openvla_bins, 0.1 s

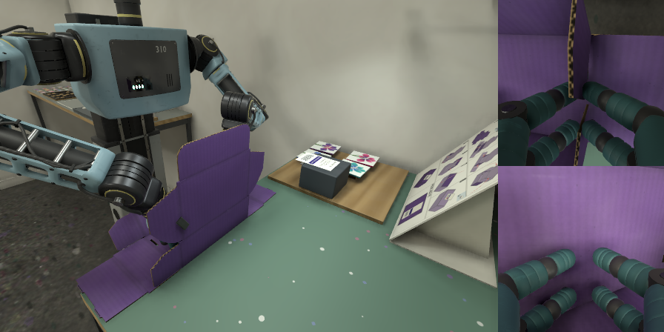R -131 154 562, 28 60 75, 54 -74 39, 13, tips 18 -12 128, 19 17 130, -19 17 130, -19 -12 129. L -61 65 669, -15 94 30, 61 -15 78, 0, tips 19 8 131, 19 -8 131, -19 -8 131, -19 8 131. Base. Camera 416, 3 -89 -45

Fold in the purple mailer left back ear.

128 128 128 128 128 128 42 128 128 128 128 128 128 128 128 128 128 128 128 128 130 129 128 128 128 0 128 128 128 128 128 128 128 128 128 128 126 127 128 128 128
